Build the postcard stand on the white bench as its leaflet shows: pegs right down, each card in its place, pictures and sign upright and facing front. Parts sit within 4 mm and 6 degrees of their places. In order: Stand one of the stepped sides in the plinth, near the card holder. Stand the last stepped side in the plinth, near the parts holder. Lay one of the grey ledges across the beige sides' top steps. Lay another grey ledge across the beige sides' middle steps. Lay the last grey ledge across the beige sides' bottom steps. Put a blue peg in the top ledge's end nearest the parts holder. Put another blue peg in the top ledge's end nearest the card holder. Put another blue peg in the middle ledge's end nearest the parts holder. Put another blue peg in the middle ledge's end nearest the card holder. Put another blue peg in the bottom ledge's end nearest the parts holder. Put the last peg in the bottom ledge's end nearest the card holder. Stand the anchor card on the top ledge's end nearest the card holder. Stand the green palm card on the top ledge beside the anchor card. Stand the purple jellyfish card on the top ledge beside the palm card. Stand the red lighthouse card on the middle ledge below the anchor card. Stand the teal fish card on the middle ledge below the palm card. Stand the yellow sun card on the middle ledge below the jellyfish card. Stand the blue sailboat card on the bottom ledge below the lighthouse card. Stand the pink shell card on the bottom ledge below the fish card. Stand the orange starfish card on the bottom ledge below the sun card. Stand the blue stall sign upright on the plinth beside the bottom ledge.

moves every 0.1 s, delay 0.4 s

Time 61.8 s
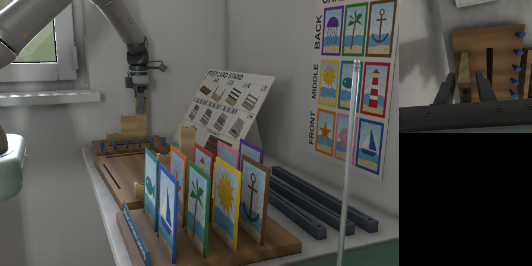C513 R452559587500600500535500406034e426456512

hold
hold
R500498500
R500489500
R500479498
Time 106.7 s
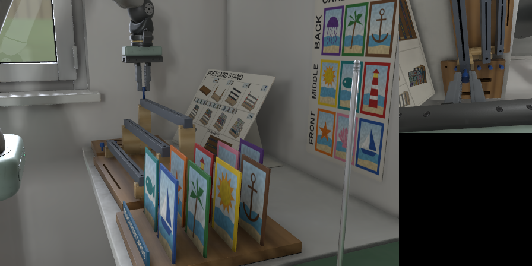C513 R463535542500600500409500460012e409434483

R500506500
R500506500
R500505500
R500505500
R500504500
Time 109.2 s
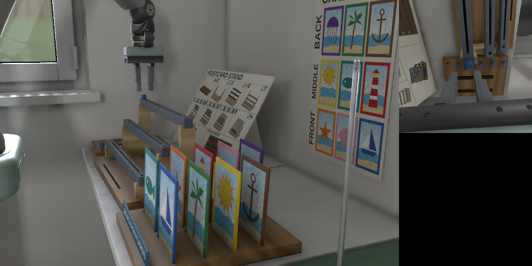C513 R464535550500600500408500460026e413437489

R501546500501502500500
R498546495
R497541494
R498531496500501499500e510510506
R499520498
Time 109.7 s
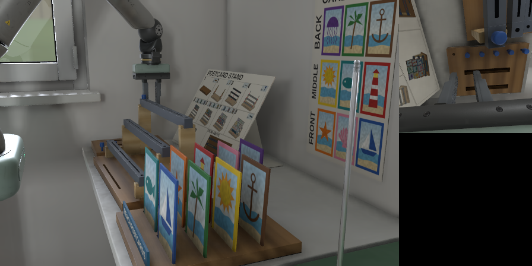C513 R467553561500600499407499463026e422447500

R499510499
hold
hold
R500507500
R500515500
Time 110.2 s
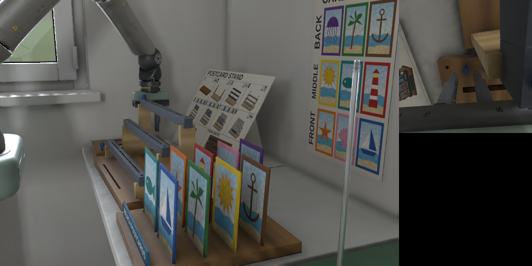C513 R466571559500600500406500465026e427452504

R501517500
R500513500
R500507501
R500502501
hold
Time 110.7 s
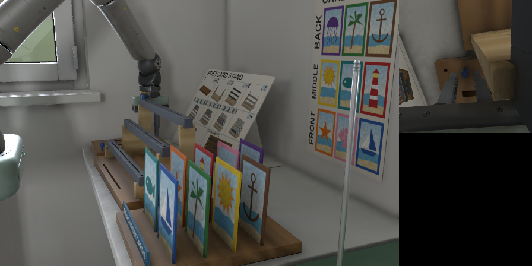C513 R466575559500600500406500465026e428454506

hold
R500500500501500500474
hold
hold
hold
R500493500
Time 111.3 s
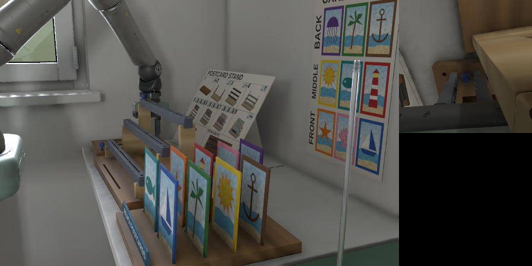C513 R466578559500600500406500465026e429455506

R500483500
R501471500
R505460499
R510454495499499501500
R516455488
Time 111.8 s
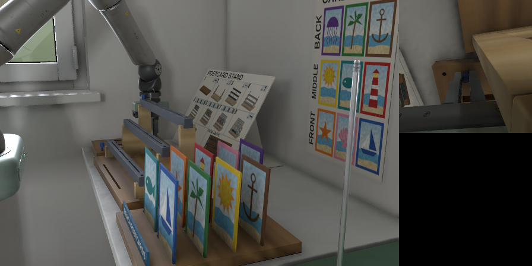C513 R466575559500600501406501465012e428453505

R520461478
R521467469500500500500
R521473462500499500500
R520478458e497489473
R519481455
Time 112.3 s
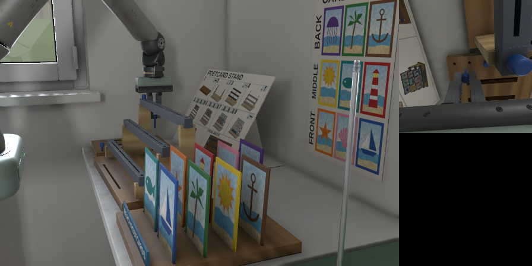C513 R471553555500600500407500464012e423445495

R518484453500499500500
R516486453
R515488452
R514489451499499500500
R514489450
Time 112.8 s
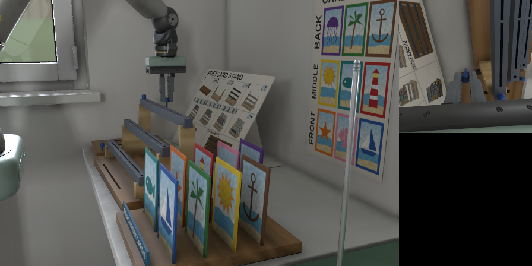C513 R483540533500600500407500463012e420438481

R513490450
R512491450500499500500
R511491450
R510491450
R509492450
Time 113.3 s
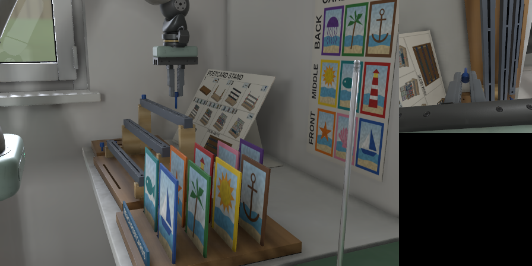C513 R491533506500600500408500461012e417435471

R508493449500499500500
R506494453
R504495461e500500486
R503499473
R501505485
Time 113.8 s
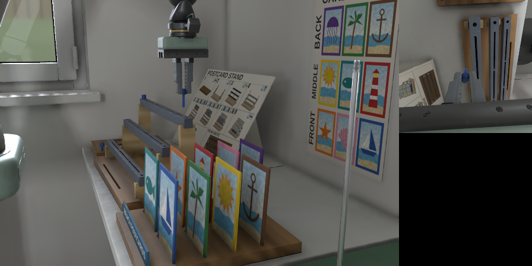C513 R497528478500600500408500460012e415433463

R500507495
hold
hold
hold
R500501501
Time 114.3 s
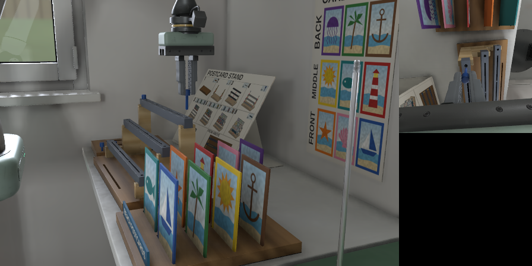C513 R499528462500600500409500459012e416434458

R500503502
R499505502
R499506501
R500506501
R500505500
R500505500
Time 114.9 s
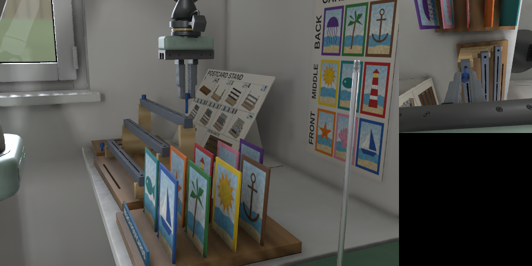C513 R498530463500600500409500459012e416434459

R500505500
R501506500
R501505499
R500505499
R500506500
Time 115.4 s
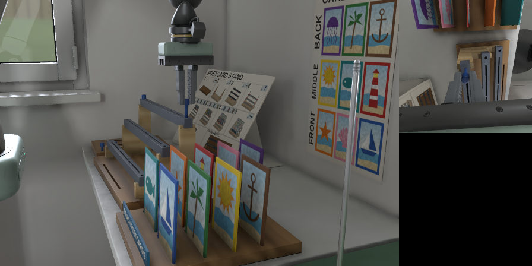C513 R498533463500600500409500459012e417434459

R500506500
R500506500
R500505500
R500505500
R500505500
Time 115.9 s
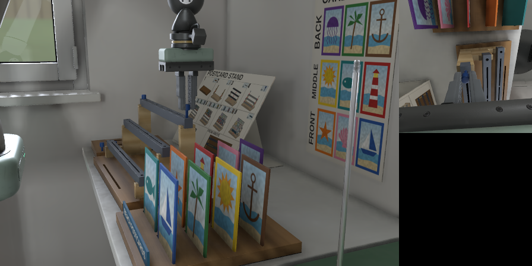C513 R499536463500600500409500459012e419435458

R500505500
R500505500
R500504500
hold
hold
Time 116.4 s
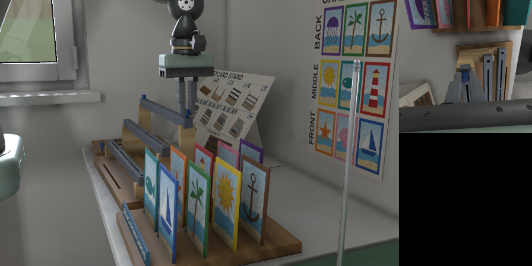C513 R499539463500600500409500459012e420436458

R500501500500500500515
R500501500500500500514
hold
hold
R500495500
R499485501
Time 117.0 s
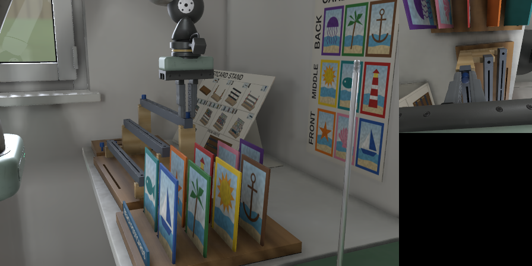C513 R499540463500600500409500459027e420436458

R497478508
R492476522499500500500
R486479534
R481483543499500500500
R480487548499501499500
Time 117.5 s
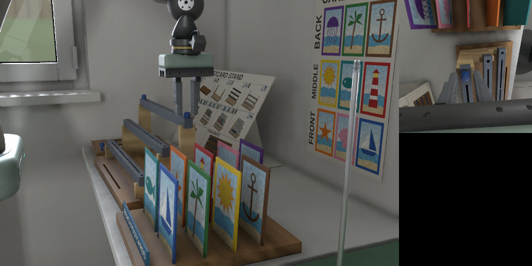C513 R498536463500600500409500460026e417434459

R480491550498501499500
R479493550
R479495550499500500500
R478497550499501500500
R479498550498501500500
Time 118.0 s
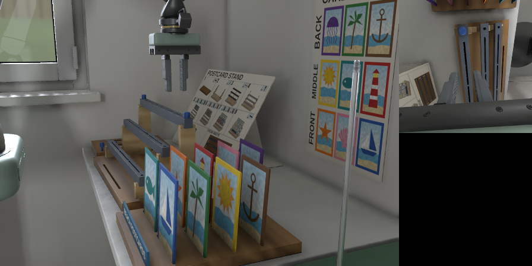C513 R489526485501600498408501460026e408431466

R479500550
R479503550499501499500
R478505550498501499500
R478508549e509506516
R479513548499501499500
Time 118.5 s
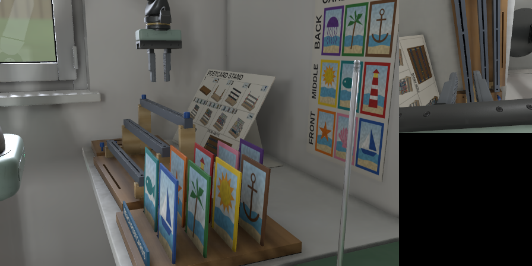C513 R477524513502600495408500461026e405430473

R480518546498501499500
R479525544
R482532538499500500500
R485540530499501499500
R489547522499501499500
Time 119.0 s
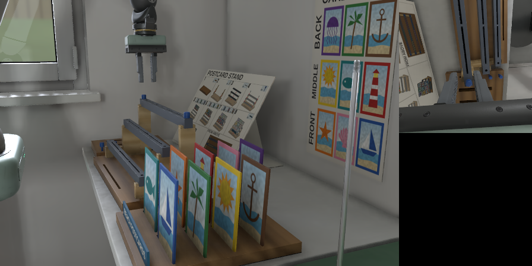C513 R465529540504600491407500463026e409434484

R493551512499500499500
R497552504e517519520
R499547500500500500500e517518516
R501536497500501500500e512515512
R500524497e507510508
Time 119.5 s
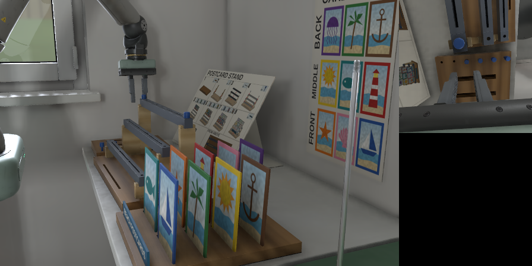C513 R456550557504599488407500464026e417443499

R500511498e503504504
Re501501501
hold
hold
R501507499
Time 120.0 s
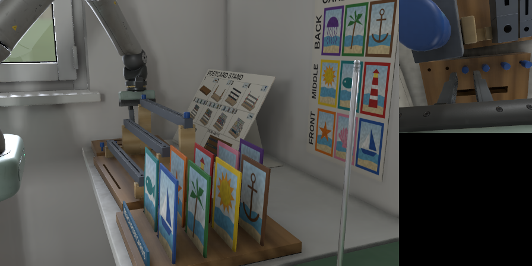C513 R456570556504599487406500465026e423450505

R501515498
R501516498
R501513499
R500508499
hold
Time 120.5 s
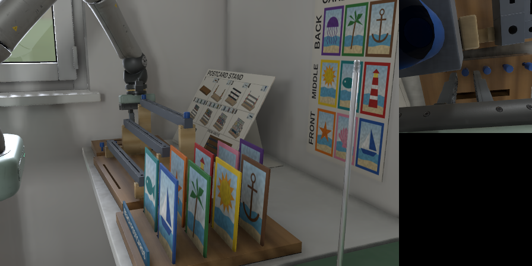C513 R456574556504599487406500465026e424452506

hold
hold
R501500500500500499474
hold
hold
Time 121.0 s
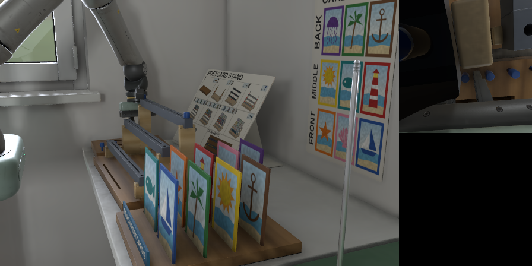C513 R456577555505599487407500465026e425453508

hold
R499498500
R499489500
R499477500
R494466499500499501500
R489458498499498501500
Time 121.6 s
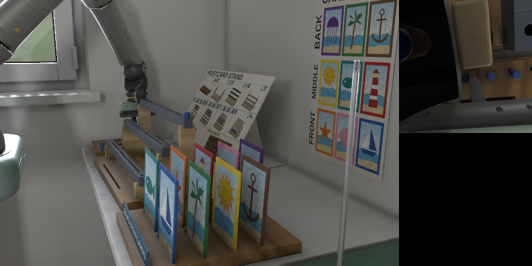C513 R457577555505599487406501465012e424453508

R485454492499498500500e479476476
R485455486500498500500e477474472
R490458476500498500500e476475469
R495464469
R501476468499499501500
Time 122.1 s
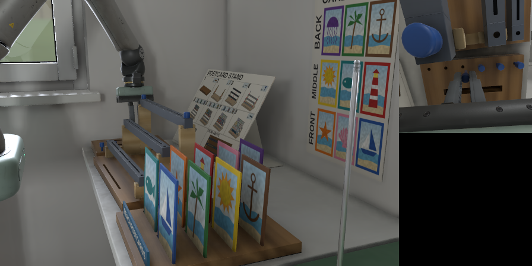C513 R453560555505599487407500463012e416443499

R505487472499499501500
R505499482
R503506491
R502507497
hold
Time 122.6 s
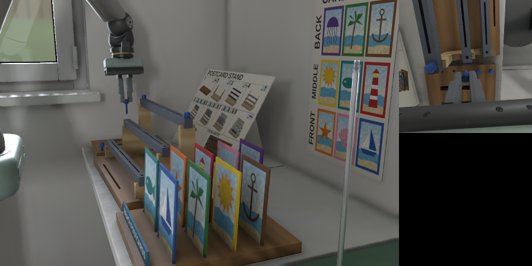C513 R450542540506599487408500460012e405433484

hold
hold
R500501501
R499503502
R499505503
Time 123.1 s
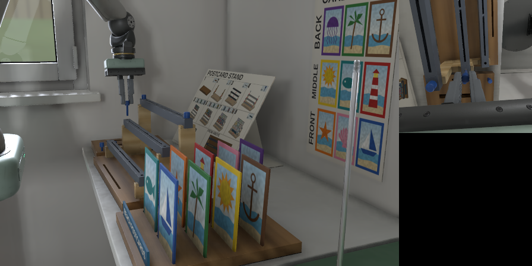C513 R451543536505599487408500460012e406433484

R499505502
R499505501
R500506500
R500506500
R500506500
R500505500
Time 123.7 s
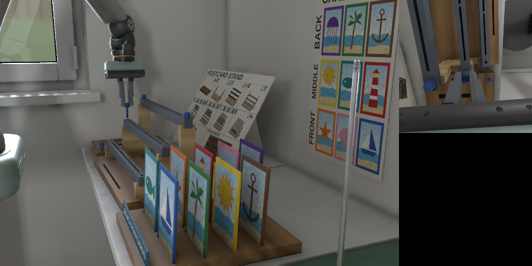C513 R451546537505599487408500460012e407433485

R500505500
R500505500
R500506500
R500506500
R500505500
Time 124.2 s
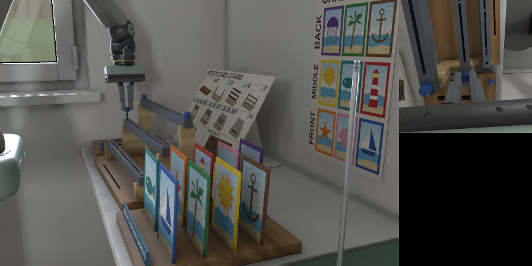C513 R451549537505599487408500460012e408434486

R500505500
R500506500
R501506500
R500505500
R500505500
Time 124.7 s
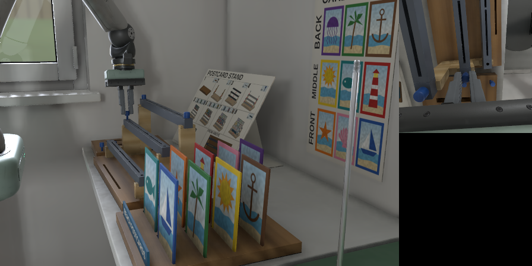C513 R451552537505599487408500460012e409435487

hold
hold
R500501500500500500514
hold
hold
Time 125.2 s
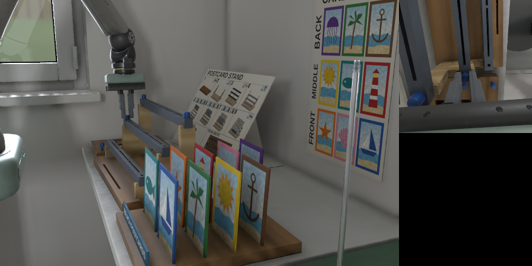C513 R451554537505599487408500460012e411436489

hold
R500499500
R499492501
R499484503
R496486508501500500500
R494494514502501501500
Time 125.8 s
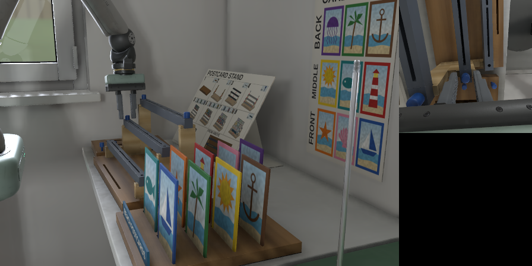C513 R451554537505599487408500460026e411436489

R492510522504501502500
R492525528506502502500
R495535525507503502500
R499539518507502502500
R500535510505501502500
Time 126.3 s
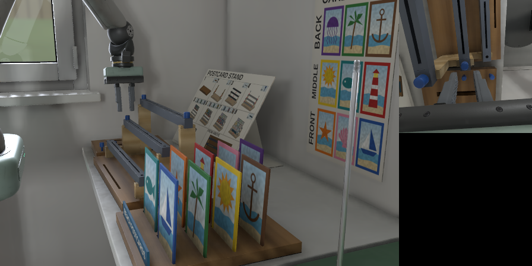C513 R448551543504599490408500461026e410436489

R500526504503501501500e515512508
R500514500
hold
hold
R500500500
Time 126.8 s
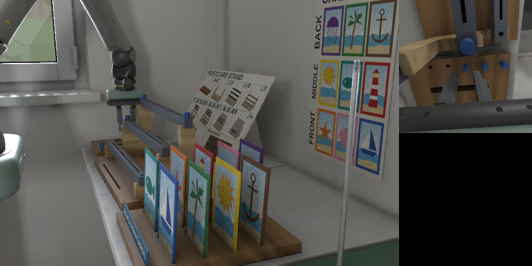C513 R447570552500600500407500464026e419444498

R500501500
R500507500
R500513500
R500516500
R500514500
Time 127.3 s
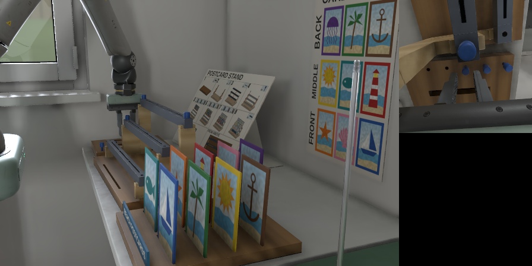C513 R447571552500600500407500464026e420444498

R500509500
hold
hold
R500500500500500500474
hold
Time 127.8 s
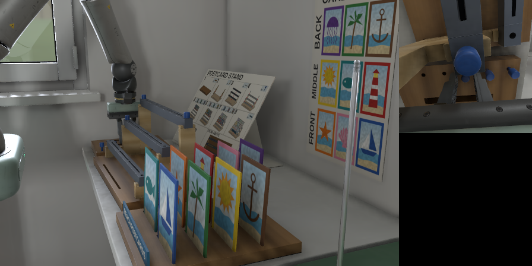C513 R447578552500600500407500464026e422448502

hold
hold
R500499500
R500491500
R500479500
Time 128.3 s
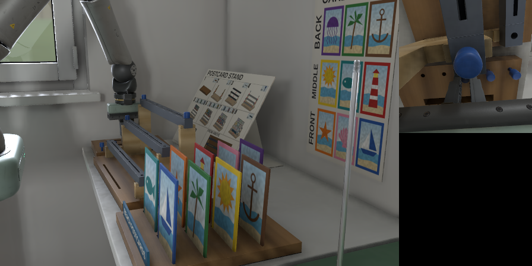C513 R447578552500600500407500464012e422448502

R500465499
R500455498
R500451493
R501450489e480481472
R505453480499499501500
R509458471
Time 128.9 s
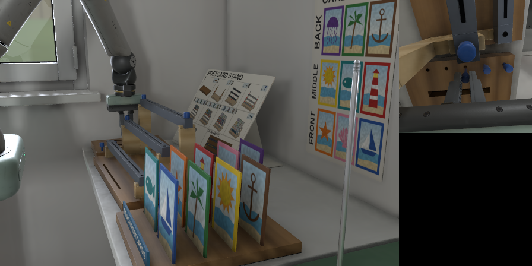C513 R447566552501600500407501464012e416441495

R512467464
R516474458500500500500
R518481454500499500500
R519487452
R520492452
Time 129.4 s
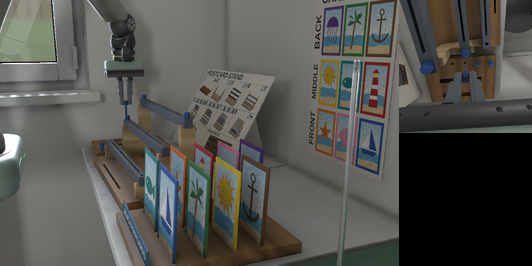C513 R450541541500600500407500463012e404431479

R521494451
R522496451499499500500
R522499451
R521501451500499500500
R521502451
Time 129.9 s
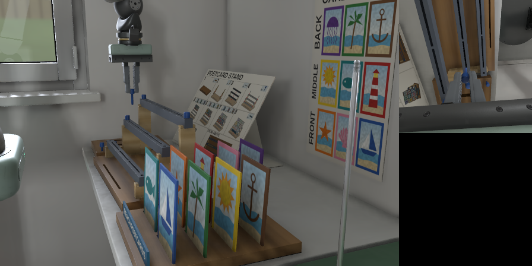C513 R460532515500600500407500462012e396428469

R522504451
R522505452499499500500
R521507452
R521509452
R520513456
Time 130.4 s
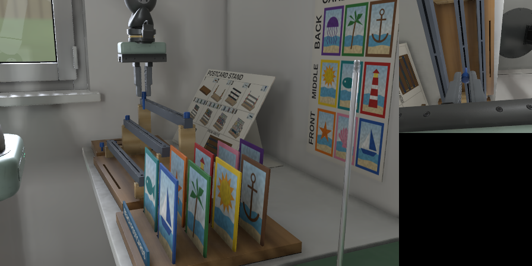C513 R473532488500600501408500461012e399428464

R517516462
R511517474
R505517487
R502512496
hold
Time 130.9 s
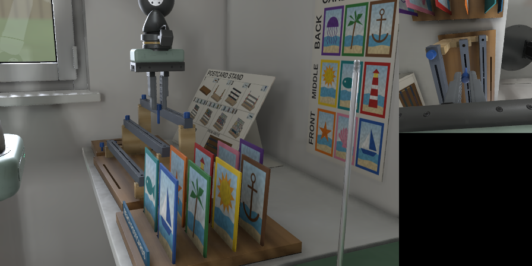C513 R484538462500600500408500460012e409431459

hold
hold
hold
R499502501e500500496
R499504502
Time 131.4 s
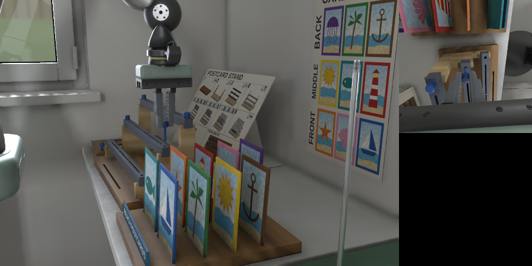C513 R487544457500600500408500460012e413433458

R499505502
R499505502
R500505500
R501505500
R500505500
R500505500
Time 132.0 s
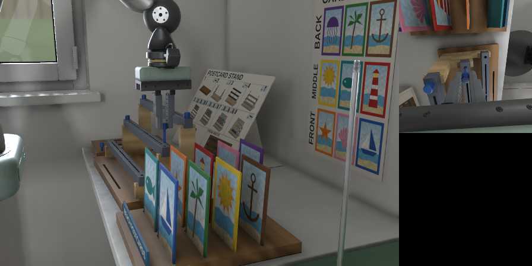C513 R486545458500600500408500460012e414433457

R500506499
R500506499
R500506500
R500505500
R500505500
